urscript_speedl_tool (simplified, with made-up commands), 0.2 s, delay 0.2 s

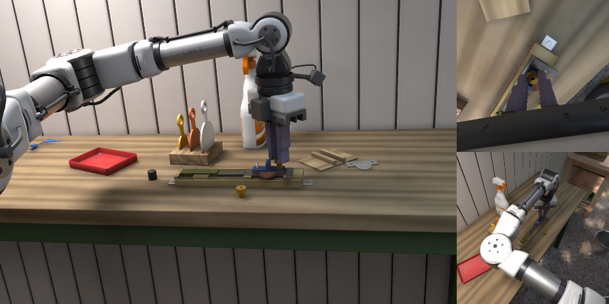R 63 343 891, 0 100 0, 55 0 -83, 17. Base. Camera 401, -3 35 94, 100 9 0

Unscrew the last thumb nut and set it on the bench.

speedl(in_tool([0.000, 0.000, 0.000, 0.01, -0.01, -2.11]), a=5)
rq_move(235)
set_base([0.000, 0.000, 0.00])
